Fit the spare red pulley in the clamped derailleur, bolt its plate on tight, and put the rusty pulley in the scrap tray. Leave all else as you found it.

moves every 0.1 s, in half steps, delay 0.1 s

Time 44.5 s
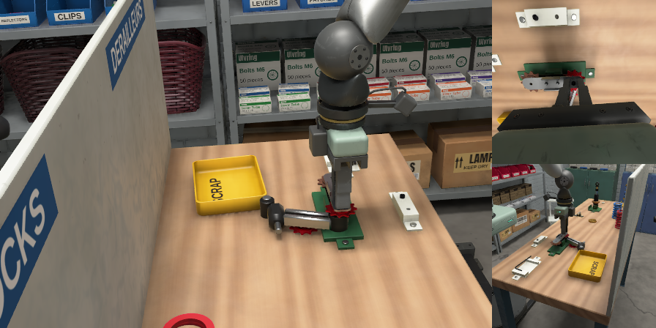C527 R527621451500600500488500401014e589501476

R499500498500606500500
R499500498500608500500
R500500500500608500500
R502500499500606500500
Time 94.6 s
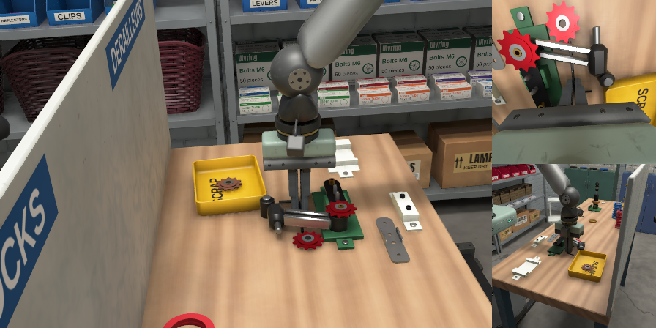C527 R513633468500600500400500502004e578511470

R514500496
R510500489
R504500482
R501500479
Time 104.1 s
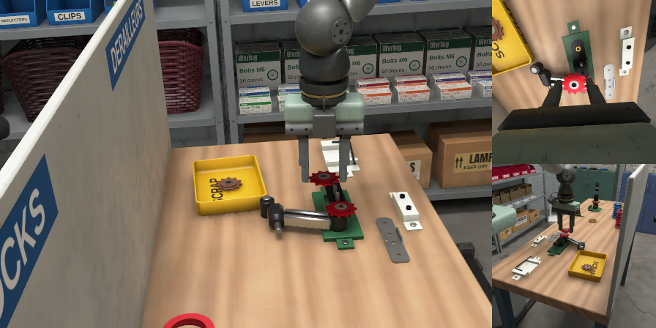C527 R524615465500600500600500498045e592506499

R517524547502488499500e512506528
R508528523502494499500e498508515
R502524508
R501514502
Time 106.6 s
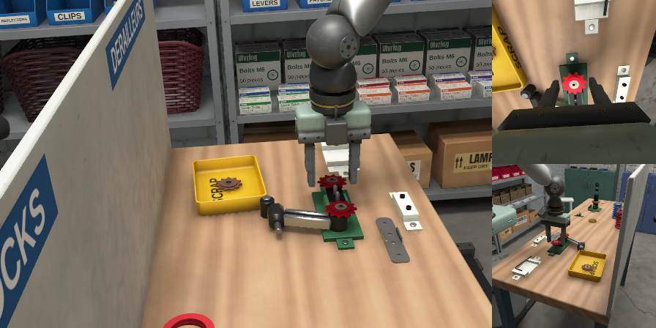C527 R526624472500600500600500504056e591510503

R501472498500500500494
R509460487
R519456472500500500495
R533470452
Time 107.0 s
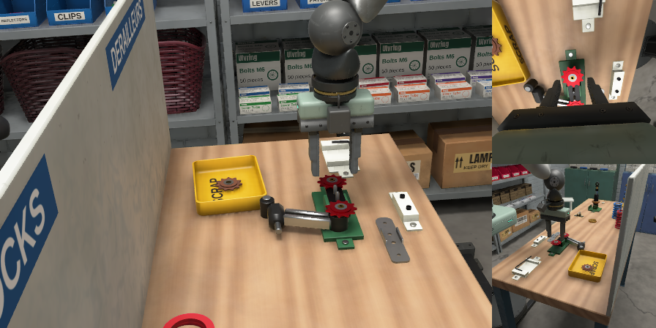C527 R528616469500600500600500504045e595505500

R543488435500500500495
R548498423
R552502422
R547512429
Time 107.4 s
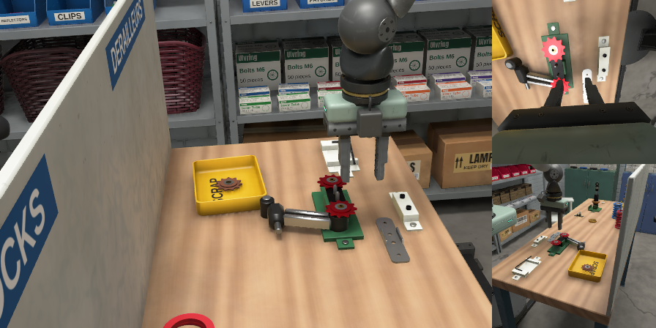C527 R539615453500600501600500504040e598500492

R538524440
R525542460
R515552479e465522495
R506544492e471522501
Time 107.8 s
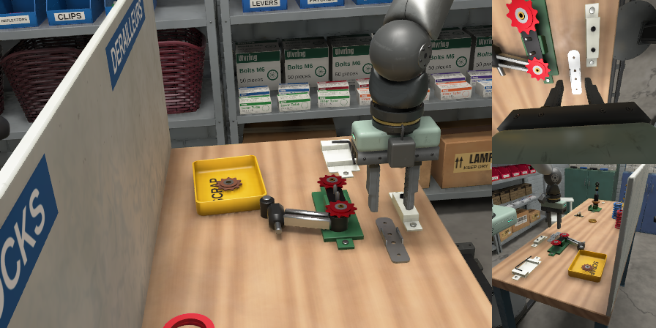C527 R545623443500600500600500504040e593501487

R501528498e482514501
R500512500e492506500
R498504501e498502499
hold
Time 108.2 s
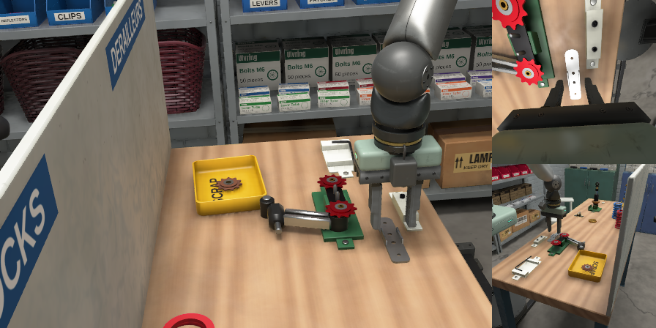C527 R545627443500600500600500504040e590503487

R500500500
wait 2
R500512500
R500524500
R500528500
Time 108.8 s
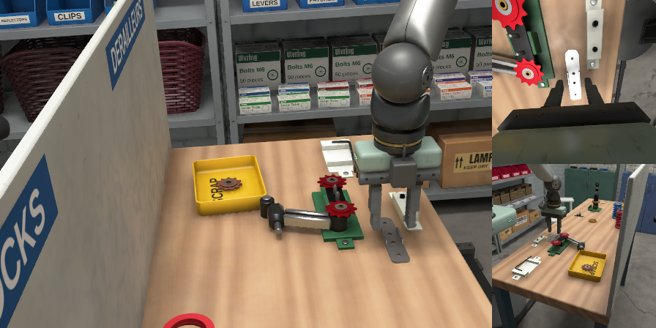C527 R545630443500600500600500504040e589505486

R500524500
R501514502
hold
hold
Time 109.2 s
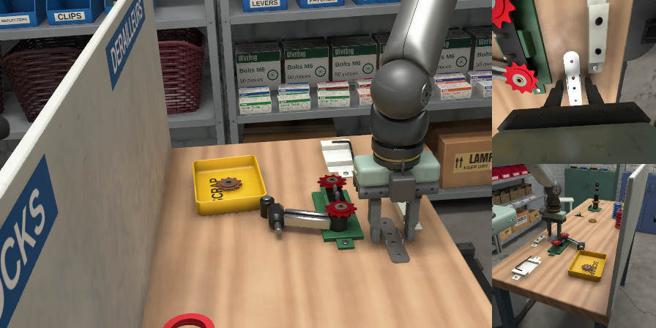C527 R545633443500600500600500504040e587506486

R500500500500500500476
hold
hold
hold
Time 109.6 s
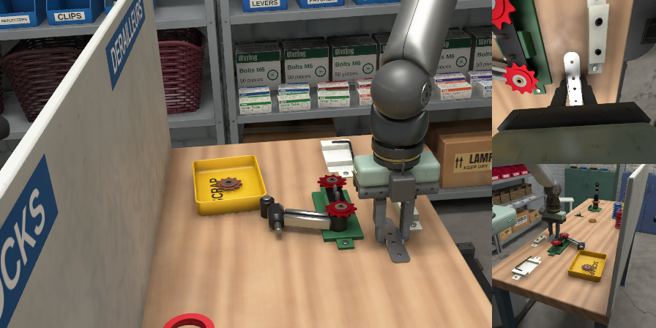C527 R545633443500600500600500504025e587506486

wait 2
R500488500
R500474500
R500462500
R498454501
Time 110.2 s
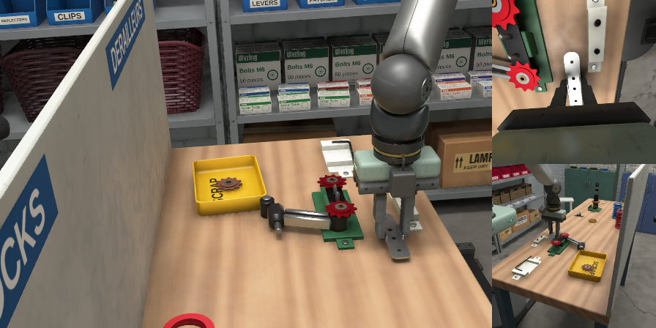C527 R545629443500600500600500504025e590503486

R491446506
R484446517
R469460531
R454476545
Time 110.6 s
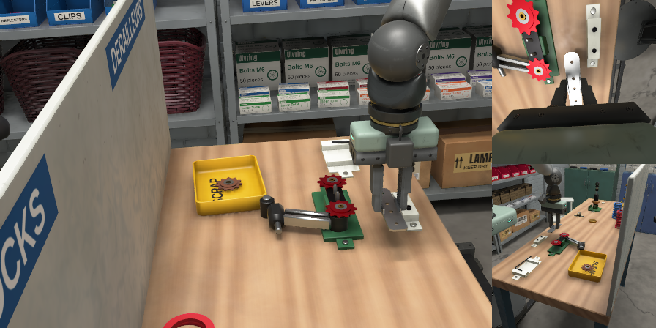C527 R542618446500600500600500504025e596500489

R444490554
R443498557
R451504548
R464506534
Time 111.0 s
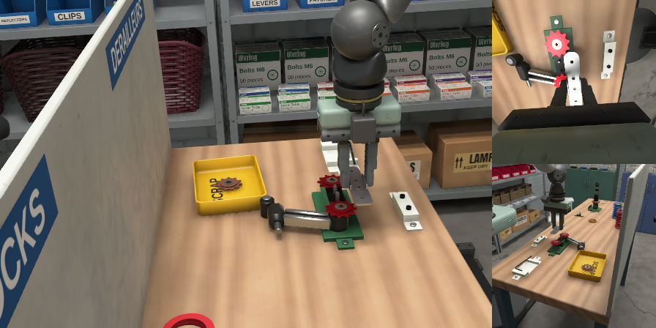C527 R530616458500600500600500504025e593504495

R480510518
R494514508e490512511
R499510502
R500504500
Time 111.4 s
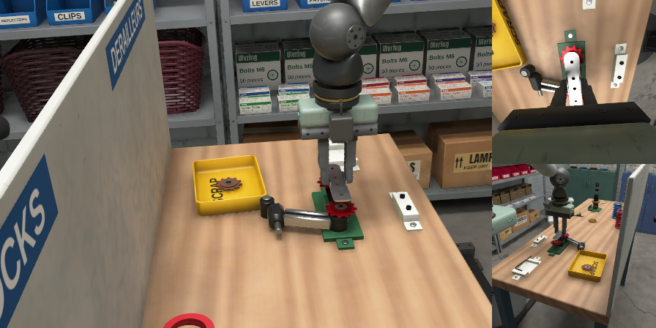C527 R527618461500600500600500504025e591507498

hold
hold
hold
R500504500
R500508500
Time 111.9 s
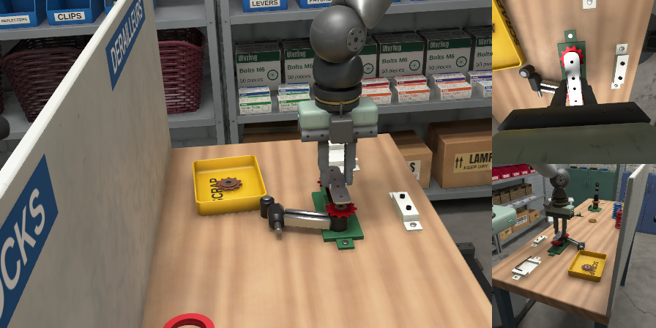C527 R527618461500600500600500504025e591507497

R500510500
R500510500
R500510500
R500510500
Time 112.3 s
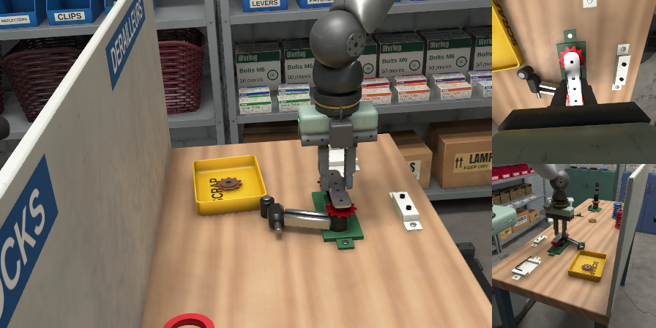C527 R527621461500600500600500504025e589508498

R500508500
hold
hold
R500502500500500500511
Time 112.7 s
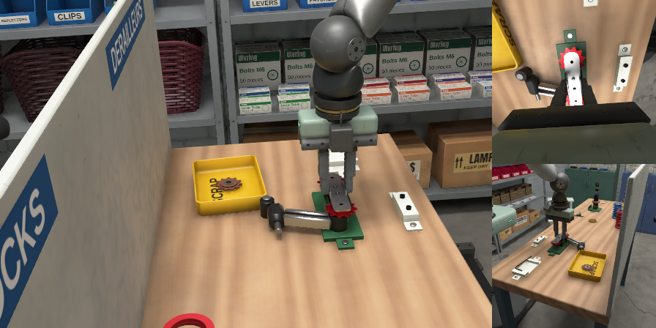C527 R527622461500600500600500504025e589508498

hold
hold
hold
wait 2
R500484500
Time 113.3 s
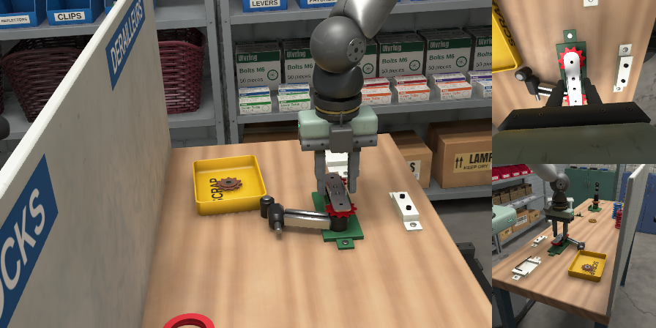C527 R527622461500600500600500504036e589509498

R504470499500496500490
R518466497500486500500
R534472497500474500490
R561486494500454500500
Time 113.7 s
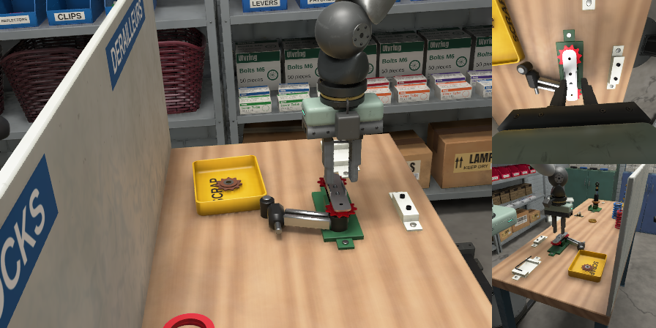C527 R531615461500600500599500515018e595504498

R584506490500438500496
R590530489500434500500
R582548491499438498500
R560544492499454498500e498508517
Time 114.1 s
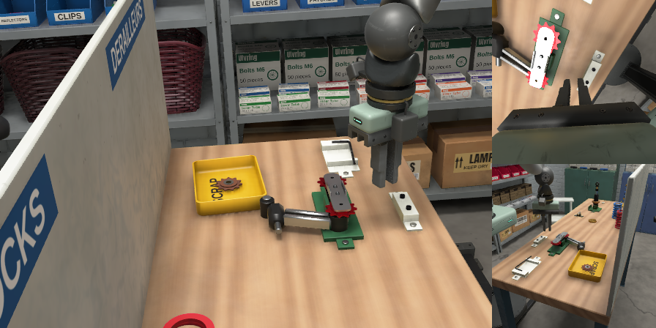C527 R551622458500600500578500562014e601501500

R536530495500472500500
R518516497500486500500
hold
hold
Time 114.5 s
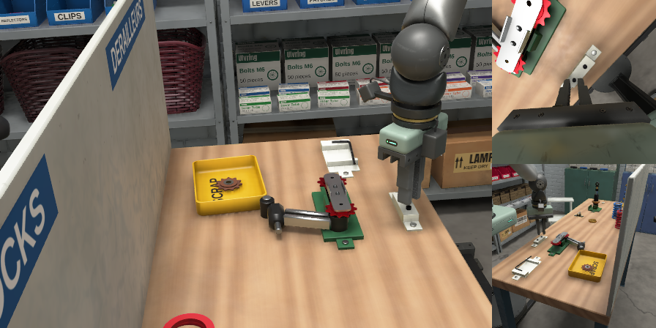C527 R554625458500600500572500569014e600502501

hold
R500508500
R500516500
R500518500
R500514500
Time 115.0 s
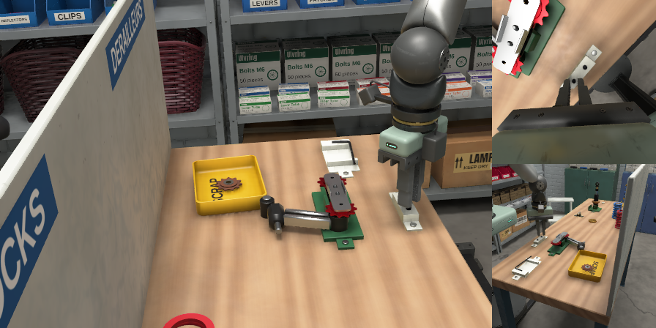C527 R554628458500600500573500569014e598503501

R500508500
hold
hold
R500500500500500500487
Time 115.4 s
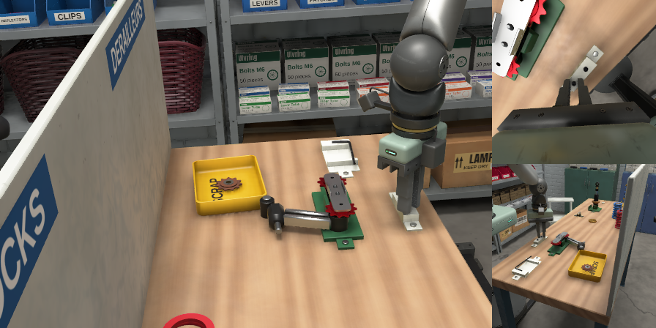C527 R554629458500600500572500569014e598504501

hold
hold
hold
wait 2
R500492500
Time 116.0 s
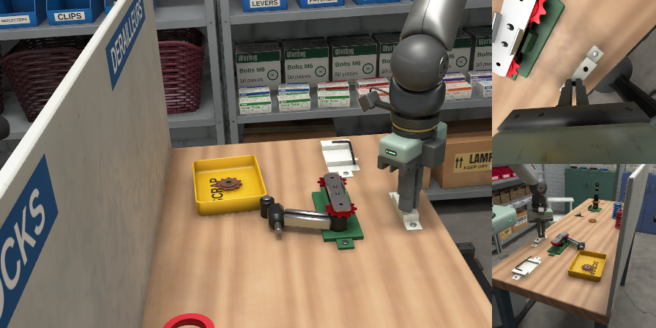C527 R554629458500600500572500569007e598504501

R500480500
R496466499500492500500
R486456495500478500500
R473450493500452500500
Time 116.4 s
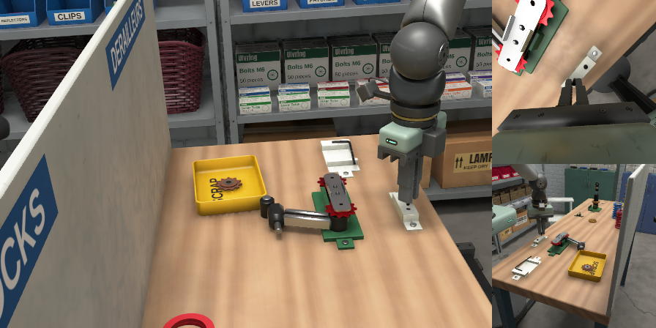C527 R553622457500600500567500574007e602502502

R458450488500428500500
R440468485500414500500
R426486480500408500500
R424496479500406500500e436572531
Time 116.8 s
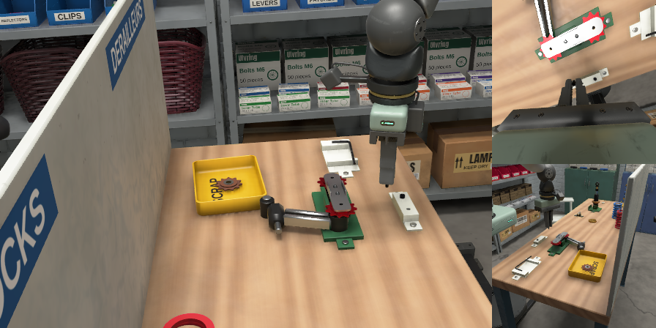C527 R540615454500600500511500599007e596510509

R431500481500406500500e440570524
R444504486500418500500
R461508487498436501500
R480512493498460501500
